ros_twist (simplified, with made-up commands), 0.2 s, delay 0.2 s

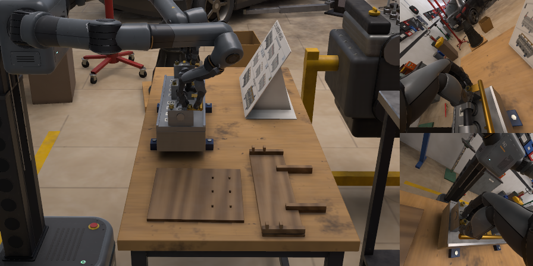R 581 -271 188, -6 3 -100, -90 42 7, 20, tips 17 28 123, 25 65 125, 6 65 125, -13 40 67. L 579 144 190, -2 7 -100, 26 -96 -7, 19, tips 17 -29 123, 25 -65 124, 6 -65 125, -13 -40 67. Base. Camera 618 -1826 865, 0 89 -45, 100 1 0

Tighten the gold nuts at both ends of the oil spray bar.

right_twist: {linear: {x: -0.001, y: -0.004, z: -0.001}, angular: {x: 0.00, y: 0.00, z: -0.16}}
right_gripper: {position: 0.005}
right_thumb: {thumb_x: 0.000, thumb_y: 0.021, thumb_z: -0.001}
right_index: {index_x: -0.001, index_y: -0.011, index_z: 0.001}
right_middle: {middle_x: 0.000, middle_y: -0.018, middle_z: 0.001}
right_ring: {ring_x: 0.000, ring_y: 0.000, ring_z: 0.000}
left_twist: {linear: {x: -0.003, y: 0.000, z: -0.005}, angular: {x: 0.01, y: 0.00, z: -0.15}}
left_gripper: {position: 0.008}
left_thumb: {thumb_x: 0.000, thumb_y: -0.010, thumb_z: 0.000}
left_index: {index_x: -0.001, index_y: 0.014, index_z: 0.000}
left_middle: {middle_x: 0.000, middle_y: 0.007, middle_z: 0.001}
left_ring: {ring_x: 0.000, ring_y: 0.000, ring_z: 0.000}
cmd_vel: {linear: {x: 0.000, y: 0.000}, angular: {z: 0.00}}
